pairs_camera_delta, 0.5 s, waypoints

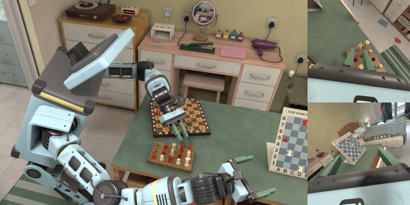R 341 231 835, 93 -13 34, 33 69 -65, 110. L 128 151 1150, 44 88 -15, -82 33 -48, 25. Base. Camera 1848, 2 -80 -60

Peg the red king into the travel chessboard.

R: position x=+0 y=+0 z=+0 | L: position x=-1 y=+40 z=+27 rotation rx=-0.1 ry=+0.6 rz=-0.2
